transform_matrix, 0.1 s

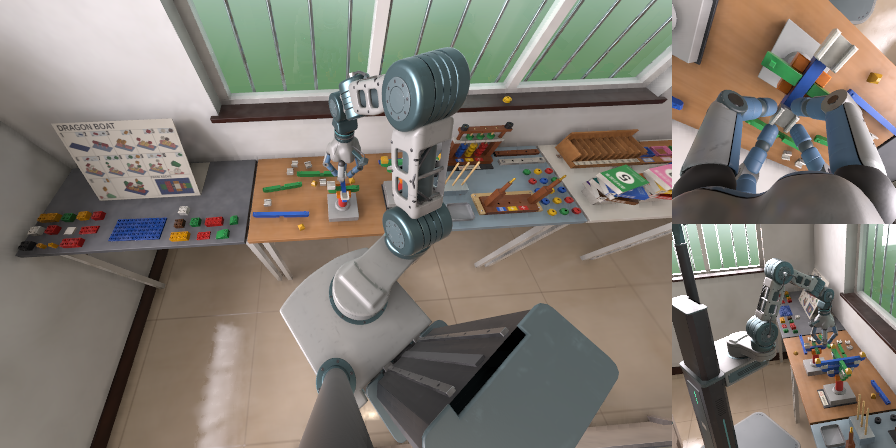R 424 -226 907, 0 0 -100, 70 71 0, 30, tips 0 -25 157, 25 0 157, 0 25 157, -24 0 157. Base. Head -36 61. Camera -7 124 1530, 39 -29 -88, -59 -80 0
matrix: -0.712 0.702 -0.001 0.424 0.702 0.712 0.002 -0.226 0.002 0.000 -1.000 0.907; gripper: 0.030; thumb: 0.000 -0.025 0.157; index: 0.025 0.000 0.157; middle: 0.000 0.025 0.157; ring: -0.024 0.000 0.157
base: 0.000 0.000 0.000
head: -0.636 1.067

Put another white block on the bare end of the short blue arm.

matrix: -0.715 0.699 0.000 0.431 0.699 0.715 0.001 -0.223 0.001 0.001 -1.000 0.926; gripper: 0.041; thumb: 0.000 -0.030 0.157; index: 0.030 0.000 0.157; middle: 0.000 0.030 0.157; ring: -0.029 0.000 0.157
